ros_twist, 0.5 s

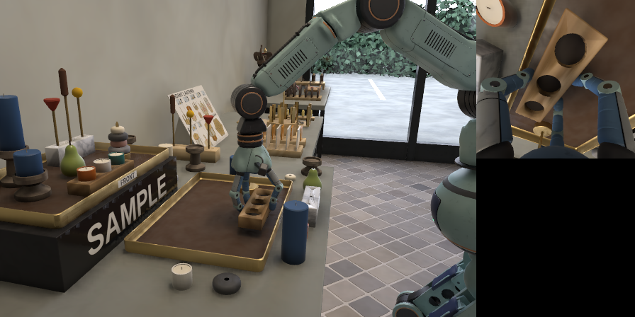R 450 337 48, -6 -2 -100, 97 23 -6, 58, tips 0 -45 147, 26 21 145, -25 21 145. Base. Camera 74 1124 428, 45 -84 -29, -88 -47 1

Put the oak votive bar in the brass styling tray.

twist: {linear: {x: 0.002, y: -0.006, z: -0.032}, angular: {x: 0.00, y: 0.00, z: 0.00}}
gripper: {position: 0.043}
thumb: {thumb_x: 0.000, thumb_y: 0.000, thumb_z: 0.000}
index: {index_x: 0.000, index_y: 0.000, index_z: 0.000}
middle: {middle_x: 0.000, middle_y: 0.000, middle_z: 0.000}
cmd_vel: {linear: {x: 0.000, y: 0.000}, angular: {z: 0.000}}
